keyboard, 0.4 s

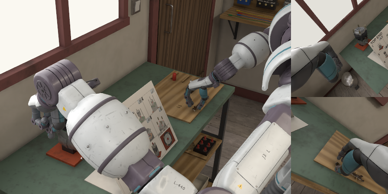R 275 987 1592, -2 100 1, -85 -2 52, 27, tips 22 34 153, 30 81 155, 6 81 155. L -245 637 852, 0 100 0, 67 0 -75, 0, tips 29 -55 100, 26 -61 154, 8 -55 93. Base. Camera 1038, 2 51 86, 100 -3 0

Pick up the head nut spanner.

R> d1 f7 l1 x1
